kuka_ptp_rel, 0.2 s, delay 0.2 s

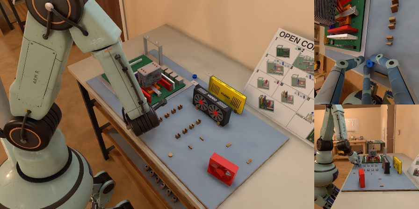R joints 41 13 142 67 54 19, 279 -54 32, 33 58 -74, -37 -64 -67, 19, tips 0 -14 147, 17 9 148, -16 10 148. Torso joints 208. Base. Camera -37 -581 726, 42 56 -71, 78 -63 -4

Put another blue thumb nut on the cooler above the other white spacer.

GRIP(13.4)
